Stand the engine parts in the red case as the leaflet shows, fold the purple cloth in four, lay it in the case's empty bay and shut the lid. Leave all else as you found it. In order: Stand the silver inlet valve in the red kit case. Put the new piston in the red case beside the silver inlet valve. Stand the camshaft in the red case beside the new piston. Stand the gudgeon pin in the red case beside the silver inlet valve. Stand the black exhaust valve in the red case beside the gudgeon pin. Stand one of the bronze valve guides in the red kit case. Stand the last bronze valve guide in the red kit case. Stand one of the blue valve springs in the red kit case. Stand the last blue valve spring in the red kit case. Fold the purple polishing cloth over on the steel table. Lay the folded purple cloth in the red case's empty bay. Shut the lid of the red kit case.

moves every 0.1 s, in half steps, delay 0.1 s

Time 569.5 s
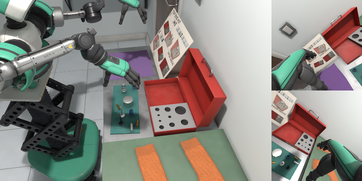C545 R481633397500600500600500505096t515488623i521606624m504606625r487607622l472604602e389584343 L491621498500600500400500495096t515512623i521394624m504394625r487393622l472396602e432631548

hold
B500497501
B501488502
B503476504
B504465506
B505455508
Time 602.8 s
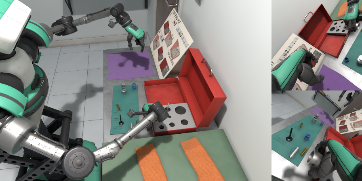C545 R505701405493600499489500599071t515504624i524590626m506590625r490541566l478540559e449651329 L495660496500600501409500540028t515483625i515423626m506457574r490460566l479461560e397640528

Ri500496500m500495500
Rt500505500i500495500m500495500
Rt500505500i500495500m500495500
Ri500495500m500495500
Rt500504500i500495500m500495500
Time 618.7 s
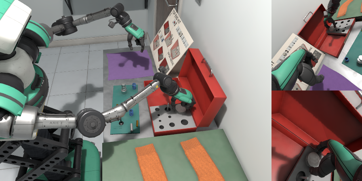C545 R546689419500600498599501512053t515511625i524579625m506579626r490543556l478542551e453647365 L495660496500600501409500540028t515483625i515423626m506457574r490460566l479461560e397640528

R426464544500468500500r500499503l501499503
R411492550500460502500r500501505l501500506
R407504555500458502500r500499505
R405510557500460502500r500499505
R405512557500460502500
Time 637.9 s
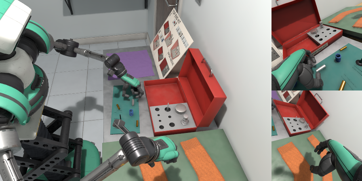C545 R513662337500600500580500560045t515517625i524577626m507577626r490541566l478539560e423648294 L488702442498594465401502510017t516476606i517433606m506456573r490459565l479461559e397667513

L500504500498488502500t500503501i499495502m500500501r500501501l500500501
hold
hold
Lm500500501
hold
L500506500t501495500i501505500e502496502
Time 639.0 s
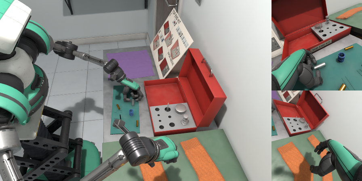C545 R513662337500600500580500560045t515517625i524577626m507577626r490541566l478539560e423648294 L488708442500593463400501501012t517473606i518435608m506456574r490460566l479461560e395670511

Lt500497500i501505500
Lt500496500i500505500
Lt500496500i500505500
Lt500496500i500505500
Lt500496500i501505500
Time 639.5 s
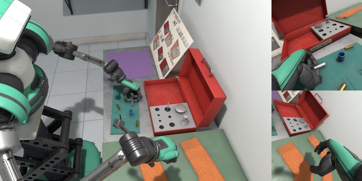C545 R513662337500600500580500560045t515517625i524577626m507577626r490541566l478539560e423648294 L488708442500593463400501501005t517469607i518442608m506456574r490460566l479461560e395670511

Lt500501499i500501499
Lt501498498i501503497m500500499r500499499l500500499
Lt501496497i501504496m500500497r500500497l501500497
Lt501496498i501503498
L513486489509504495500t500499500i500502500m500500497r500500497
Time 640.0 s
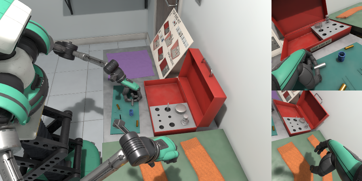C545 R513662337500600500580500560045t515517625i524577626m507577626r490541566l478539560e423648294 L488708442500593463400501501002t518467606i519444607m506456573r490460564l479461558e395670511

L536462470524514487500m500500497r500500497l500499498
L554446456535524480500i500503499m500500497r500499498
L558444453543528475500m500500497
L558446453548530471500
L560448453548532471500i501504498r499499499l500500499
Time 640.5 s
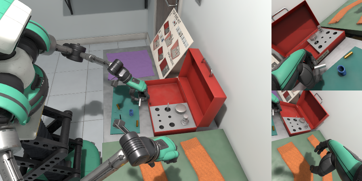C545 R513662337500600500580500560045t515517625i524577626m507577626r490541566l478539560e423648294 L500698434512599490403514521002t518467606i518444608m507456568r490459561l479460555e408669504

L560450453548532471500t499498499m500500499r499499498l500499498
L558450453548530471500m500499498
L558452453548530471500t500497498i501505497m500500497r500499498l500499498
L558454453548532471500m500500497r500499498l500499498
L560468453546532471500t500496498i501507497m500499497r500499498
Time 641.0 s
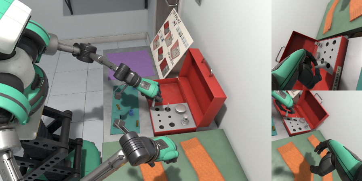C545 R513662337500600500580500560045t515517625i524577626m507577626r490541566l478539560e423648294 L518684423539588527419519556001t518466606i519444608m507456565r490458559l478459553e427661491

L562492453544530471500r500499498
L562524455539526474500
L555548460530522481500e520492450
L538548472520516488500e510498465
L516526488
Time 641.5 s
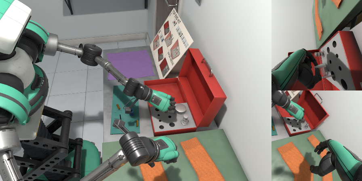C545 R513662337500600500580500560045t515517625i524577626m507577626r490541566l478539560e423648294 L535686412563564543438509578002t518466606i519444609m507455563r490457557l478458552e436655477

L502508498
hold
hold
hold
hold
L500502500
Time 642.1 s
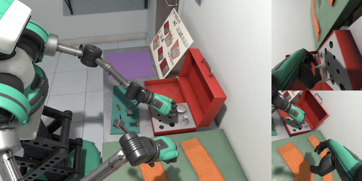C545 R513662337500600500580500560045t515517625i524577626m507577626r490541566l478539560e423648294 L536688411565563542440508580002t518466606i519444609m507455563r490457557l478458552e437655475

hold
hold
hold
L498506500498500498500
L494512499496500498500
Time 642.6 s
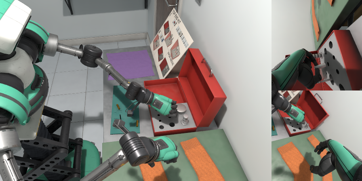C545 R513662337500600500580500560045t515517625i524577626m507577626r490541566l478539560e423648294 L536689411565563542440509580002t518466606i519444609m507455563r490457557l478458552e437655475

L496512500
L498506500
L500504502
L502502504
L502504502
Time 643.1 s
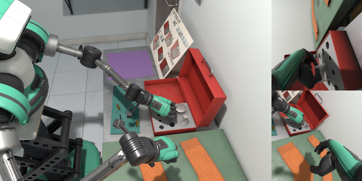C545 R513662337500600500580500560045t515517625i524577626m507577626r490541566l478539560e423648294 L536691411566563541440510579002t518466606i519444609m507455563r490457557l478458552e436657475

L500506498504500500500
L495508493510502499500
L491508491514504498500
L491516491510502497500
L495520493506502499500
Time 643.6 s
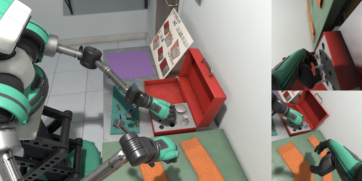C545 R513662337500600500580500560045t515517625i524577626m507577626r490541566l478539560e423648294 L535693410567559545442505581002t518466606i519444609m507455563r490457557l478458552e436657474

L498514498
L500504500
hold
hold
Rt500499500i500501500
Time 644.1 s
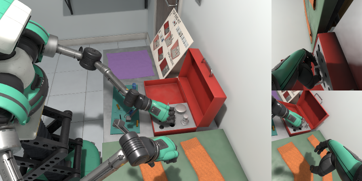C545 R513662337500600500580500560045t515517625i524577626m507577626r490541566l478539560e423648294 L535696410568558545442504581002t517466606i519444609m507455563r490457557l478458552e436658473

Rt500493501i498508501m499490495
Rt500483501i495518501m498477480
Rt500476499i494522500m499469462
Rt500478498i494518498m501478458
Ri496512497m501490469
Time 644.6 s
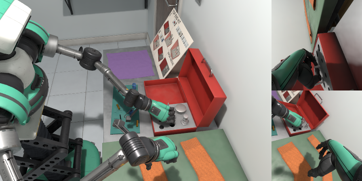C545 R513662337500600500580500560060t515498625i518598626m505548597r490541566l478539560e423648294 L534696410567558545442504581002t517466606i519444609m507455563r490457557l478458552e436658473

Rm501497488
Rm500500495
Rt500499500m500500498
hold
Rt500510501i499495501 Lt500498499i500503498
Rt500513502i499489502 L500498500t500500501i500501500
R487506521500490500500i500489501 Lt500501500i500499500
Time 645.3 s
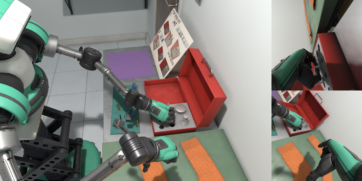C545 R513662337500600500580500560069t515490624i515605624m506544574r490541566l478539560e423648294 L534696410567558545442504581002t517466606i518444609m507455563r490457557l478458552e436658473

R467520558500474500500t500510500i500488500 L500496500t500502500i500499500
R453530587500464500500t500510500i500489500 L500494500t500503499i500498499
R450532595500460500500t500509499i500488500 L500490500t500503500i500497500
R448532595500460500500t500511500i500487500 L497466506t500508500i499490499m500501504r500501502l501502502
R448532595500460500500t500510500i500488500 L492428515498498502500t499512501i498486499m500500506r500500504l500501503
